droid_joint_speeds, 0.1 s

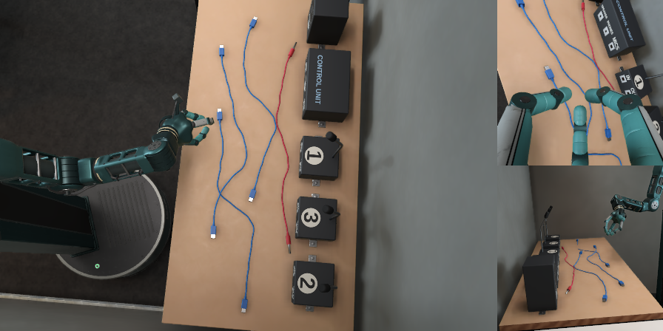R joints 7 8 98 49 -90 47, 553 66 182, 69 19 -70, 40 -91 15, 20, tips 0 -22 152, 14 8 151, -14 8 151. Torso joints 811. Base. Camera 568 -360 1487, 6 20 -98, 96 -28 0

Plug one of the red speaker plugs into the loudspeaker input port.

[0.09, 0.04, -0.05, 0.06, -0.25, -0.80, 0.90, 0.000, -0.116, 0.057, 0.154, 0.088, 0.077, -0.154, 0.088, 0.077, 0.000, 0.000, 0.000, 0.00]
